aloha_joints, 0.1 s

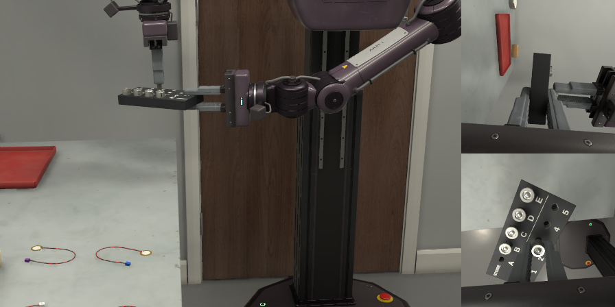R joints 9 136 -34 125 -45 26 -151, 309 -462 200, 1 3 -100, -100 1 -1, 17. L joints 67 -15 -119 61 25 20 -11, 348 -397 161, -17 -98 -3, -1 -3 100, 20. Torso joints 790. Camera 1786 -433 533, -94 8 -32, 8 100 -1
[1.168, -0.267, -2.077, 1.069, 0.438, 0.344, -0.187, 0.18, 0.154, 2.369, -0.594, 2.186, -0.786, 0.462, -2.635, 0.15, 0.790]

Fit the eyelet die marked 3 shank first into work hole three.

[1.154, -0.267, -2.074, 1.062, 0.455, 0.355, -0.190, 0.00, 0.155, 2.369, -0.596, 2.186, -0.785, 0.462, -2.639, 0.00, 0.790]
